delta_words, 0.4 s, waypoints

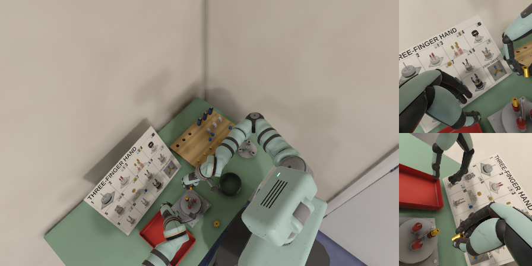R -55 1109 420, -1 100 1, -100 0 -5, 4, tips 13 31 104, 20 48 106, 5 45 105. L -126 1104 319, 20 91 36, 77 8 -63, 24, tips 13 -21 104, 18 -58 105, 4 -58 105. Base. Camera 2086, -1 85 53, 100 1 0

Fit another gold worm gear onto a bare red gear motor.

R left 7 down 29 near 58 ccw 2 close 4t499506499i499496499m500497498 L left 1 near 1 tipaway 0 close 1t500500500i500500501m500500500
